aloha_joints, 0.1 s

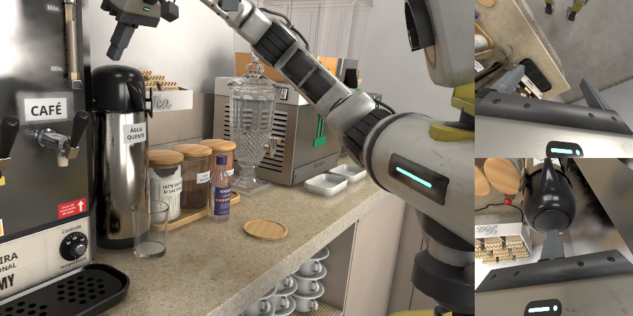R joints 139 46 -109 70 -89 99 -131, 522 -385 389, 42 -27 -87, 53 85 0, 0. L joints 154 -3 -112 50 -26 115 -126, 341 -11 459, 0 0 -100, 0 100 0, 110. Torso joints 462. Camera 400 424 393, -15 -96 -25, -99 14 6
[2.687, -0.045, -1.954, 0.868, -0.449, 2.009, -2.190, 1.00, 2.425, 0.798, -1.894, 1.226, -1.552, 1.737, -2.281, 0.00, 0.462]

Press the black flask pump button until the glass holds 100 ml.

[2.686, -0.047, -1.954, 0.866, -0.449, 2.009, -2.191, 1.00, 2.419, 0.811, -1.896, 1.249, -1.556, 1.728, -2.269, 0.00, 0.462]
